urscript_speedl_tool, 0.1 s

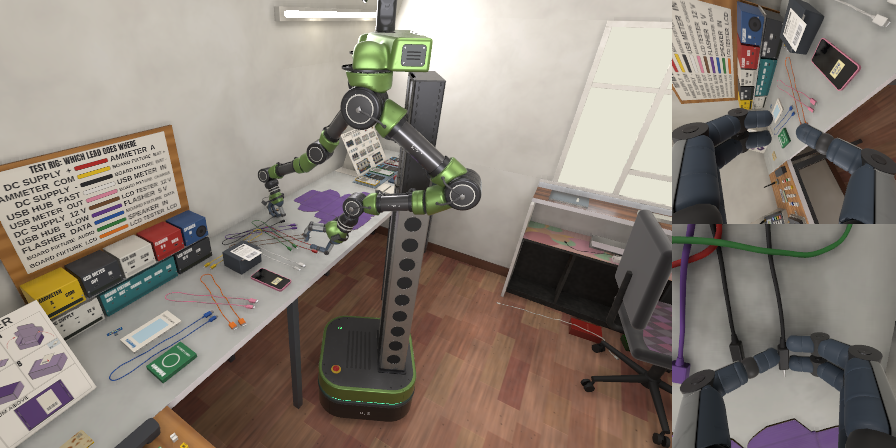R -301 945 1686, -7 99 9, -72 -11 69, 6, tips 0 -13 127, 12 11 130, -12 11 130. L -90 718 1093, -89 45 7, 45 89 -4, 23, tips 0 21 129, 12 -19 130, -12 -19 130. Base. Camera 1757, 1 50 86, 100 -2 0

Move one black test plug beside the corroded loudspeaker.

speedl(in_tool([-0.009, 0.096, 0.025, -0.43, 0.06, -0.29]), a=5) # right
rq_move(255) # right
set_thumb([0.000, 0.000, 0.000]) # right
set_index([0.000, 0.000, 0.000]) # right
set_middle([0.000, 0.000, 0.000]) # right
speedl(in_tool([-0.003, 0.002, -0.006, 0.00, 0.00, 0.00]), a=5) # left
rq_move(208) # left
set_thumb([0.000, 0.000, 0.000]) # left
set_index([0.000, 0.000, 0.000]) # left
set_middle([0.000, 0.000, 0.000]) # left
set_base([0.000, 0.000, 0.00])
